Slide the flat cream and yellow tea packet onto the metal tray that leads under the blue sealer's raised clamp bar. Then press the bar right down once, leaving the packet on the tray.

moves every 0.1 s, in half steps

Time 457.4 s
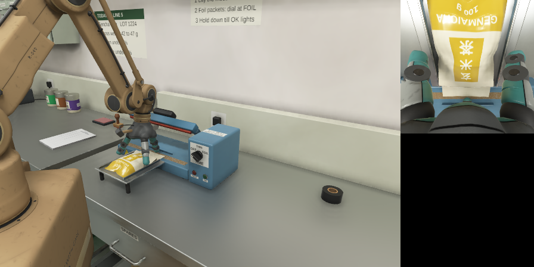C521 R444604472491599489458507591133t500420620i570540620m430540620e421476419

hold
hold
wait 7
R498494498
R497488495
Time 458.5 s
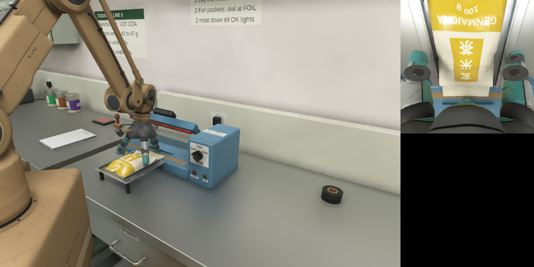C521 R444603472491599489458507591133t500420620i570540620m431540619e420476419

R492486488
R487490480
R484498477
R485504479
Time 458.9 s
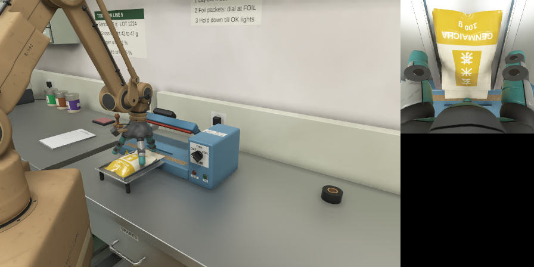C521 R441602468491599489458507591133t500420620i570540620m431540619e419473417

R490508488
R497512495
R500510500
R502504502
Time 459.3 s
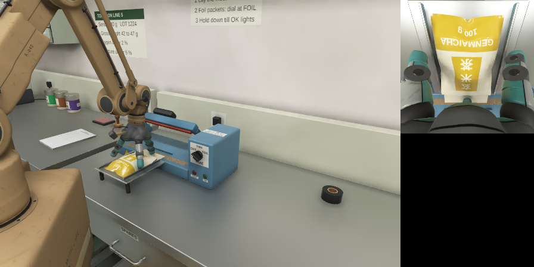C521 R441603467492599489458506591133t500420620i570540620m430540619e419474417

R505504507
R510502514
R513502518
R515504519
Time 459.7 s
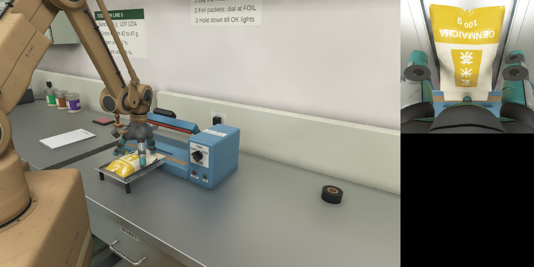C521 R442603470492599489458506591133t500420620i570540620m435537621e419475418

R513504518m495503499
R511504516m493504497
R508500512m491505496
R505498505m491505496
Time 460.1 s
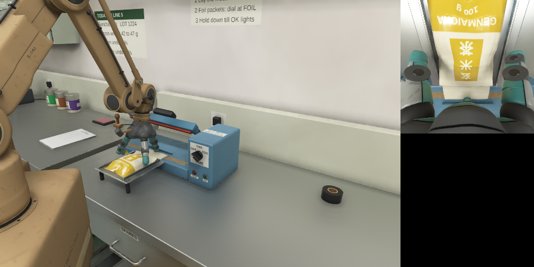C521 R444603472492599489458506591133t500420620i570540620m432539620e420476419

R502496500m497502498
Rm501500501
hold
Rm502499501
hold
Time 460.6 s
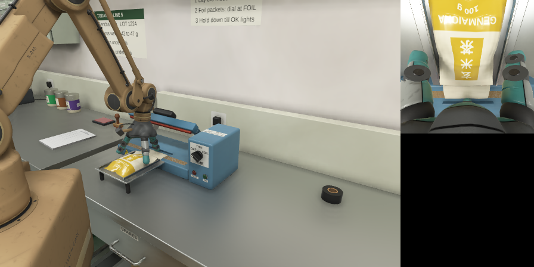C521 R444603472491599489458507591133t500420620i570540620m430540619e420476419

R498496500
R495486495
R494470489502498498500t500502500i498499500m501499500
R491450482503496496500t500505500i495497500m504498500
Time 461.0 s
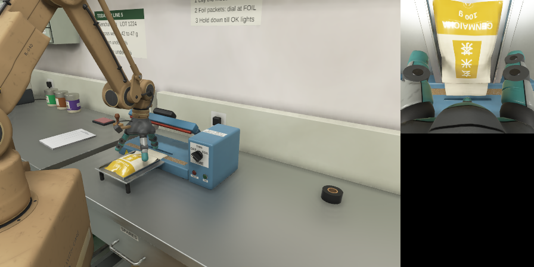C521 R444599471492599489458506590133t500420620i569540620m431540620e419473416

R489434480503494496500t500508500i493496500m507496500
R493422481504490499500t500510500i492495499m509495500
R496416485504486501500t500511499i492495499m509495499
R505414493506478499500t500510499i492495499m509495499
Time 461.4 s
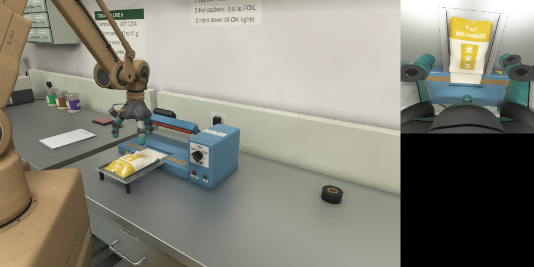C521 R442581467494599492449504586113t500433620i558534620m442534620e413462404

R511416504508472499500t500510499i491495499m509495499
R516430513506468499500t500510500i491495500m509495500
R521444520506464499500t500511500i490494500m510494500
R524454526506464499500t500512500i490494500m510494500
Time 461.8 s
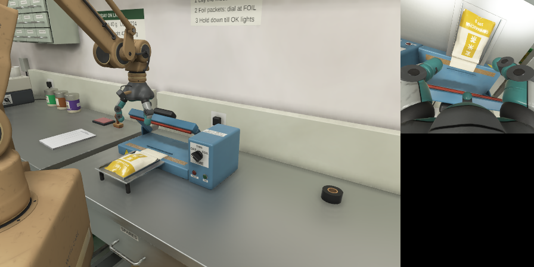C521 R445568470496600495432501573093t500443620i550529620m451528620e409457395

R524460528508466499500t500512500i490494500m510494500
R523466530509466495500t500512500i490494500m510494500
R525470535509466493500t500512500i490494500m510494500
R526472537512468492500t500512500i489494500m510494500
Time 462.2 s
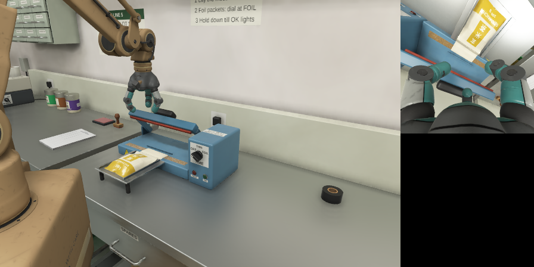C521 R451559478500600501414499551063t500459620i537521620m463521620e409457394

R526476539514468488500t500512500i489494500m510494500
R526480541516470487500t500512500i489494500m511494500
R525482543517474485500t500512500i489494500m511494500
R525486545517476481500t500505500i490494500m510494500
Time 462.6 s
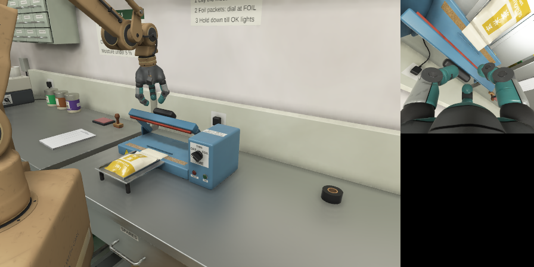C521 R457555487508599513405504531037t500473620i526515620m474515620e409457394

R525490547520478479500t500505500i494497500m505497500
R528494551520478477500t500501500i498499499m502499499
R531500556520480477500t500506498i495497497m505497497
R535510557517484481500t500502500i498499500m502499500
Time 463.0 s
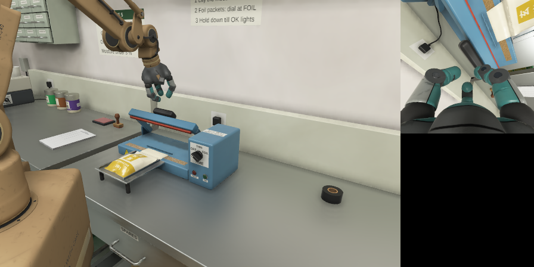C521 R464554499520594529403516517026t500477619i521512619m479512619e410458396

R533516554513488486500t500503498i496498498m503498498
R528516541508494491500t500504497i493496496m506496496
R518514525505498495500t500499500i500500501m500500501
R508508512i502501502
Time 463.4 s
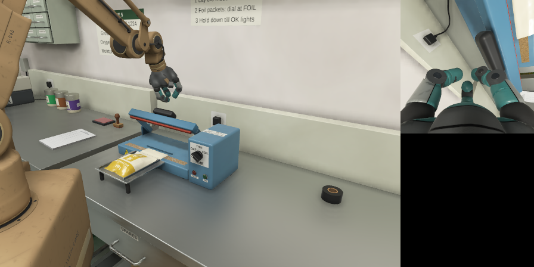C521 R469558506524591534403521513020t500479618i517510618m482510618e413462403

Rt500497502
Ri502501501
hold
R500502500
R500520498
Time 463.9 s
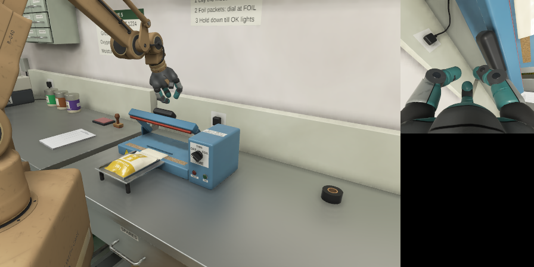C521 R469559507525591535403521514025t500477619i520511620m480511620e413462403

R500538498
R497538495
R493530491
R487522482
